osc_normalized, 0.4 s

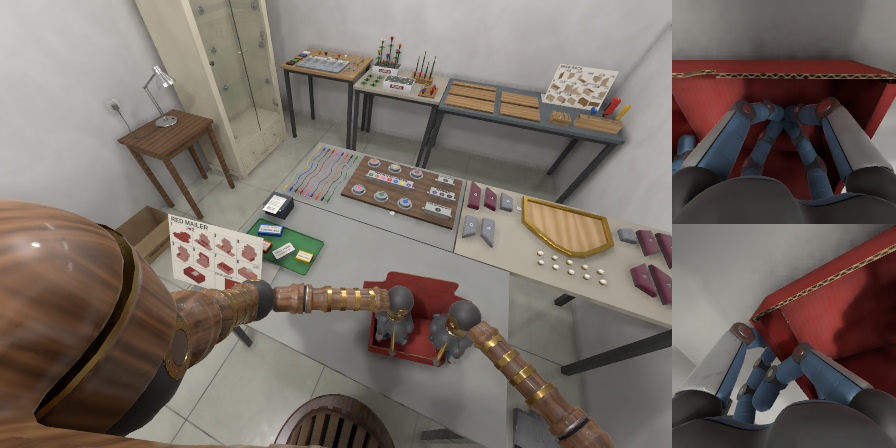R 489 -230 36, 2 -8 -100, 90 45 -2, 55, tips 0 -18 179, -30 -1 102, 3 57 179, -27 0 179. L 474 -49 17, 1 -7 -100, -81 59 -5, 7, tips 0 13 174, 13 0 175, 0 -13 175, -12 0 175. Base. Camera 102 28 1030, 60 23 -76, 36 -93 0

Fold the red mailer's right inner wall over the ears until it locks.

[0.002, 0.000, -0.015, -0.013, 0.003, 0.033, 0.43, 0.000, 0.010, -0.006, -0.018, 0.019, -0.031, -0.013, 0.005, -0.002, 0.000, 0.000, 0.000, -0.001, 0.002, 0.001, 0.000, 0.000, 0.000, 0.92, 0.000, 0.000, 0.000, 0.009, -0.001, 0.011, 0.000, -0.006, 0.006, 0.000, 0.000, 0.000, 0.000, 0.000, 0.000]
